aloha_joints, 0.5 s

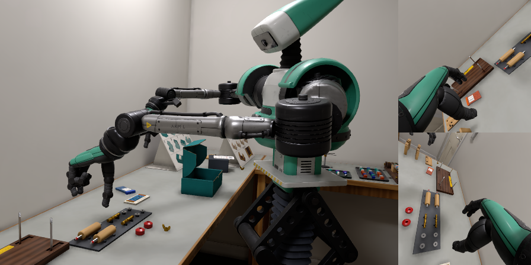R joints 51 84 -52 120 82 -44 3, 464 -263 1061, 13 7 -99, 83 53 15, 70, tips 15 4 125, 23 89 126, 6 89 125, -10 40 66, -21 39 60. L joints 75 62 -79 96 86 -43 -6, 561 221 1022, 10 -8 -99, -79 60 -13, 70, tips 15 -4 125, 23 -89 126, 6 -89 126, -10 -41 66, -21 -39 60. Torso joints 342. Base. Camera 460 1075 1292, -16 -98 -14, -99 16 5
[1.312, 1.087, -1.372, 1.679, 1.499, -0.745, -0.102, 0.73, 0.015, -0.004, 0.125, 0.023, -0.089, 0.126, 0.006, -0.089, 0.126, -0.010, -0.041, 0.066, -0.021, -0.039, 0.060, 0.896, 1.469, -0.913, 2.099, 1.436, -0.760, 0.058, 0.73, 0.015, 0.004, 0.125, 0.023, 0.089, 0.126, 0.006, 0.089, 0.125, -0.010, 0.040, 0.066, -0.021, 0.039, 0.060, 0.342, 0.000, 0.000, 0.000]

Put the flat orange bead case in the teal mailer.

[1.091, 1.076, -1.051, 1.734, 1.385, -0.854, -0.090, 0.74, 0.015, -0.004, 0.125, 0.023, -0.089, 0.126, 0.006, -0.089, 0.126, -0.010, -0.041, 0.066, -0.021, -0.039, 0.060, 0.740, 1.502, -0.720, 2.139, 1.436, -0.754, 0.067, 0.73, 0.015, 0.004, 0.125, 0.023, 0.089, 0.126, 0.006, 0.090, 0.125, -0.010, 0.040, 0.066, -0.021, 0.039, 0.060, 0.288, 0.000, 0.000, 0.000]
